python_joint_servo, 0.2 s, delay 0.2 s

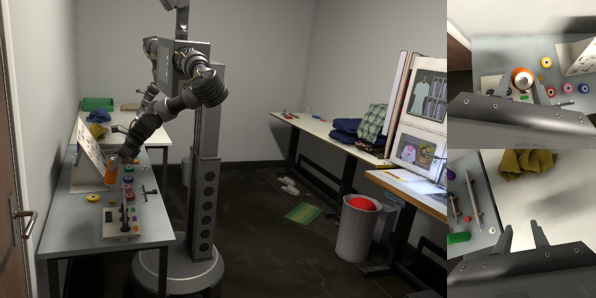R joints -15 99 -91 101 46 -7 -83, 153 -674 185, 49 -8 -87, -17 -98 0, 38. L joints 34 84 -73 125 -20 -27 -96, 408 413 234, 53 -21 -82, -36 -93 0, 40. Torso joints 925. Base. Camera 514 1715 750, -38 -87 -31, -93 37 9
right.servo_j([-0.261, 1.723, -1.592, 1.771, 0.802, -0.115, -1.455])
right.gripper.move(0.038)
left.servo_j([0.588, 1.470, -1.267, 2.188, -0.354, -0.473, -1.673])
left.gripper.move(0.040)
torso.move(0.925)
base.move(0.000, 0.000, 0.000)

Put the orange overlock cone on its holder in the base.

right.servo_j([-0.261, 1.723, -1.593, 1.770, 0.804, -0.114, -1.454])
left.servo_j([0.670, 1.585, -1.182, 2.106, -0.670, -0.359, -1.368])
left.gripper.move(0.036)
